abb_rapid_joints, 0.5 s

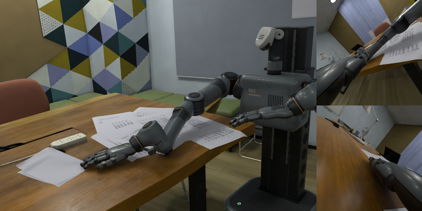R joints 82 21 -82 29 35 -56 84, 871 -212 713, 33 -18 -93, 76 -53 38, 28, tips 58 103 74, 33 142 96, 6 153 101, -22 144 97. L joints 115 104 -116 116 -30 38 125, 498 166 840, 15 -28 -95, -50 80 -32, 28, tips 57 -103 74, 33 -142 97, 6 -153 101, -22 -144 96. Torso joints 337. Camera 1401 624 1258, -66 -70 -29, -71 70 -7
T_ROB_R: MoveAbsJ [81.9,20.7,-81.5,29.1,35.4,-55.8,83.7], vmax, fine, tool0;
T_ROB_R: g_MoveTo 28.1;
T_ROB_R: Set_thumb [58.1,103.0,73.9];
T_ROB_R: Set_index [33.3,142.4,96.1];
T_ROB_R: Set_middle [5.6,152.9,101.3];
T_ROB_R: Set_ring [-21.9,144.0,97.0];
T_ROB_L: MoveAbsJ [114.5,103.7,-115.7,116.2,-29.8,37.6,124.7], vmax, fine, tool0;
T_ROB_L: g_MoveTo 28.0;
T_ROB_L: Set_thumb [57.4,-103.0,73.9];
T_ROB_L: Set_index [33.3,-142.5,96.8];
T_ROB_L: Set_middle [5.6,-152.7,101.5];
T_ROB_L: Set_ring [-21.9,-144.0,96.5];
Set_torso [337.0];

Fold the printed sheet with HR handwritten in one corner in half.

T_ROB_R: MoveAbsJ [82.0,18.8,-81.3,25.6,38.5,-54.7,81.7], vmax, fine, tool0;
T_ROB_R: g_MoveTo 13.0;
T_ROB_R: Set_thumb [58.2,103.0,73.8];
T_ROB_R: Set_index [33.3,142.3,96.2];
T_ROB_R: Set_middle [5.6,143.2,110.3];
T_ROB_R: Set_ring [-20.9,138.3,103.3];
T_ROB_L: MoveAbsJ [114.4,103.2,-115.8,115.9,-29.6,37.6,124.6], vmax, fine, tool0;
T_ROB_L: g_MoveTo 27.5;
T_ROB_L: Set_thumb [58.2,-103.2,73.9];
T_ROB_L: Set_index [33.2,-142.3,96.5];
T_ROB_L: Set_middle [5.6,-152.2,101.8];
